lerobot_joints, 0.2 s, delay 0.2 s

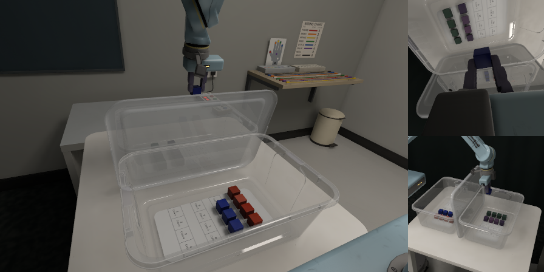R joints -19 44 -17 88 4 47 -15, 658 86 262, 17 0 -99, 0 -100 0, 25. Torso joints 595. Base. Camera 100 298 441, 79 -37 -49, -39 -92 6
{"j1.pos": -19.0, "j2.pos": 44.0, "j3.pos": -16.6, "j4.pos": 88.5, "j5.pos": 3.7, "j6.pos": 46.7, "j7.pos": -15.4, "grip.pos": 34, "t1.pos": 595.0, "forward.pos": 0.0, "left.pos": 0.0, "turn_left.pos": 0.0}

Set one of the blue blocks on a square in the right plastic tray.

{"j1.pos": -15.5, "j2.pos": 58.4, "j3.pos": -14.4, "j4.pos": 74.6, "j5.pos": 5.2, "j6.pos": 45.9, "j7.pos": -15.3, "grip.pos": 0, "t1.pos": 595.0, "forward.pos": 0.0, "left.pos": 0.0, "turn_left.pos": 0.0}
